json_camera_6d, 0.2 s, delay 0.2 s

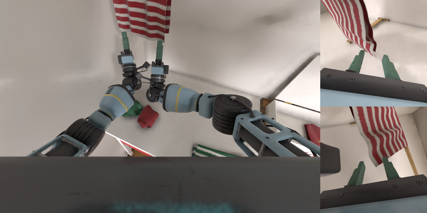R 0 -258 528, 8 -98 -17, -7 17 -98, 45. L -159 -316 565, -11 -98 -16, -12 -15 98, 45. Base. Head 0 55. Camera 736, 0 -57 -82
{"right": {"position": [0.000, -0.258, 0.528], "rotation": [-0.994, -0.094, 0.052, -0.067, 0.169, -0.983], "gripper": 0.045}, "left": {"position": [-0.159, -0.316, 0.565], "rotation": [0.986, -0.127, 0.105, -0.123, -0.150, 0.981], "gripper": 0.045}, "base": [0.000, 0.000, 0.000], "head": [0.000, 0.959]}

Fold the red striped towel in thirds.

{"right": {"position": [0.000, -0.261, 0.528], "rotation": [-0.994, -0.093, 0.053, -0.068, 0.166, -0.984], "gripper": 0.045}, "left": {"position": [-0.159, -0.319, 0.565], "rotation": [0.986, -0.127, 0.104, -0.122, -0.148, 0.981], "gripper": 0.045}, "base": [0.000, 0.000, 0.000], "head": [0.000, 0.957]}
